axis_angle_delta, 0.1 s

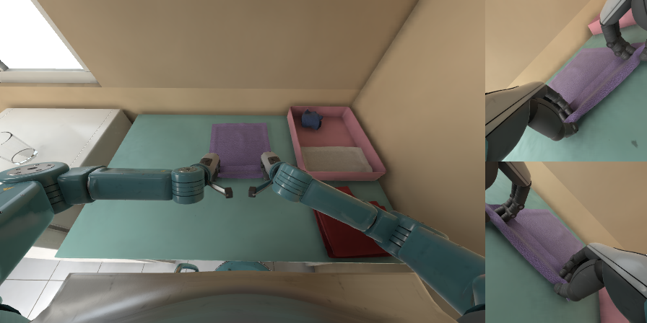R 445 -81 839, 15 2 -99, 98 9 15, 14, tips 16 31 124, 21 61 125, 4 59 126. L 441 95 838, 15 -1 -99, -99 5 -15, 15, tips 16 -30 124, 21 -61 125, 4 -59 125. Base. Head 0 55. Camera 147 0 1333, 57 0 -82, 0 -100 0

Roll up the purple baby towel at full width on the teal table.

right position: 0.1 0.0 -0.2; rotation: -0.18 0.88 -0.44 0.2; gripper: 0.6; thumb: -0.1 0.4 0.0; index: 0.0 -0.4 0.0; middle: 0.0 -0.6 -0.1
left position: 0.1 0.0 -0.1; rotation: 0.02 1.00 -0.04 0.2; gripper: 0.0; thumb: -0.1 -0.4 0.0; index: 0.0 0.5 0.0; middle: 0.0 0.5 0.0
base: 0.0 0.0 0.0
